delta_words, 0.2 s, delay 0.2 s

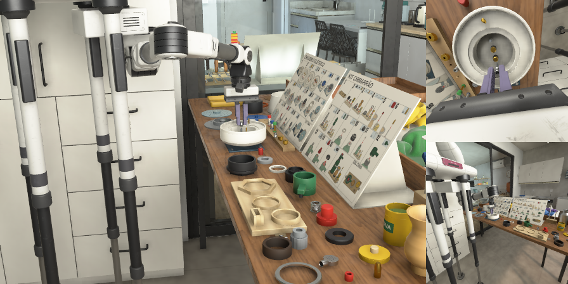R 84 448 1685, 0 100 0, -99 0 -13, 11. Base. Camera 527, -1 29 96, 100 3 0

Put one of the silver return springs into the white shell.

R down 11 away 1 close 4 B500500500
